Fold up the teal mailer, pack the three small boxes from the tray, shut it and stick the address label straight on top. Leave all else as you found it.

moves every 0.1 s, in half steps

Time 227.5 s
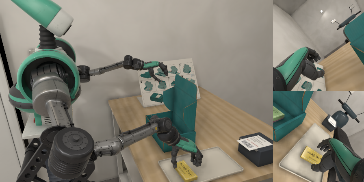C520 R542643430499600500595500531064t515508625i521587626m504586626r487587622l473586609e459579363 L536594566556582510419557485040t515481624i521426625m504426626r488425621l473424609e413591589

R498530506
R500522500
R498520499
R500514500
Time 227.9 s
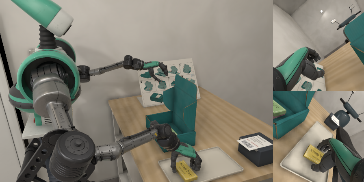C520 R541650431499600500595501532064t515508625i521587626m504586626r487587622l473586609e459582364 L536594566556582510419557485040t515481624i521426625m504426626r488425621l473424609e413591589

R500506500
hold
Rt500502500i500499500m500497500r500497500l500497500
Rt500507500i500493500m500491500r500492500l500491500
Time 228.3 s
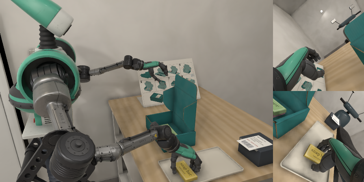C520 R541651431500600500595500532062t515509625i521586626m504584626r487586622l473584609e459583365 L536594566556582510419557485040t515481624i521426625m504426626r488425621l473424609e413591589

Rt500511500i500490500m500488500r500488500l500488500
Rt500510500i500489500m500487500r500488500l500490500
Rt500498500i500489500m500502500r500495500l500495500
Rt500505499i500500499m501499499r501500500l500501500
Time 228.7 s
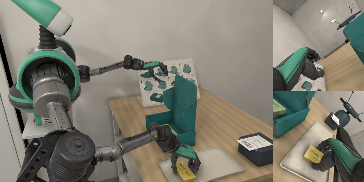C520 R541651431500600500595500532050t515511625i521575626m503577626r487575622l473573609e459583365 L536594566556582510419557485040t515481624i521426625m504426626r488425621l473424609e413591589

Rt500512498i500500499m501498498r500499500
Rt501519497i499499499m500495498
Rt500515498i499495499m500496499
Rt499515498i500492499m500493499l500498500
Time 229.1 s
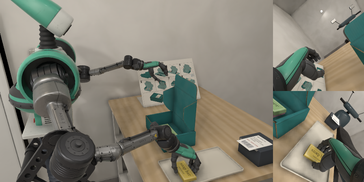C520 R541651431500600500595500532048t516515624i521578625m504578625r487577622l473575609e459583365 L536594566556582511419557485040t515481624i521426625m504426625r488425621l473424609e413591589

Rr501497499
hold
hold
R496448499
R491398502
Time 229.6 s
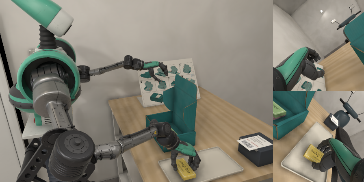C520 R541644431500600500595500532047t516515624i521577625m504577625r488576622l473573609e459581364 L536594566556582510419557485040t515481624i521426625m504426626r488425621l473424609e413591589

R484376520
R477394537500502500500
R483434528
R490472520
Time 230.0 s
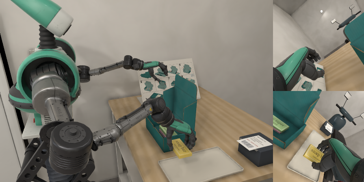C520 R537627436500600500595500531047t516515624i521577625m504577625r488576622l473573609e460574361 L535594566556582510419557485040t515481624i521426625m504426626r488425621l473424609e413591589

R482492549
R467494590
R461496618500502500500e542580571
R468500624
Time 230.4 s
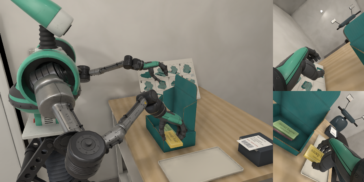C520 R532626451500600500595500530047t516515624i521577625m504577625r488576622l473573609e465585370 L536594566556582511419557485040t515481624i521426625m504426626r488425621l473424609e413591589

R482506626
R495508626
R507510625t498515498r500499500
R515510625500502500500
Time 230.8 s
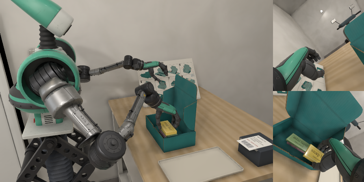C520 R531628481500600500595500530047t515515624i521577625m504577625r488577622l473573609e475598392 L536594566556582511419557485040t515481624i521426625m504426626r488425621l473424609e413591589

R520512625
R520512616
R514506575
R504502528
